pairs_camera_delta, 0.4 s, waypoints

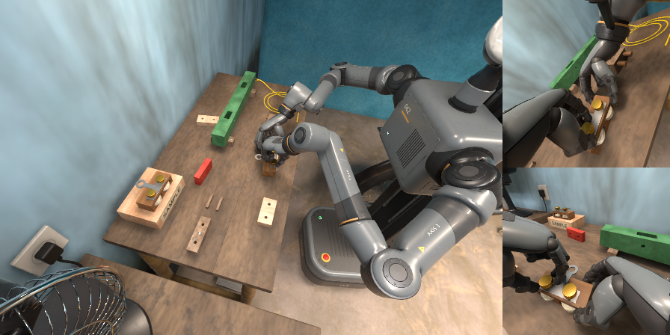R 73 -68 886, 5 96 29, -100 3 9, 43, tips 16 17 123, 26 76 125, 6 76 125, -14 43 56. L 79 -25 817, -5 62 78, 74 55 -39, 23, tips 17 -27 123, 25 -68 124, 6 -67 124, -13 -40 62. Base. Camera 674, 6 -62 -78

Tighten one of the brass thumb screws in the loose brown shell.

R: position x=+0 y=+0 z=+0 rotation rx=+0.1 ry=+0.1 rz=-0.1 grip=-15 thumb thumb_x=+3 thumb_y=+24 thumb_z=-5 index index_x=+0 index_y=-10 index_z=-1 middle middle_x=+0 middle_y=-13 middle_z=-3 ring ring_x=+0 ring_y=+0 ring_z=+0 | L: position x=+0 y=-1 z=+0 rotation rx=+1.6 ry=-14.1 rz=-16.7 grip=-20 thumb thumb_x=+0 thumb_y=-4 thumb_z=+0 index index_x=+0 index_y=+4 index_z=+0 middle middle_x=+0 middle_y=+4 middle_z=+0 ring ring_x=+0 ring_y=+0 ring_z=+5 | base forward=+0 left=+0 turn_left=+0.0
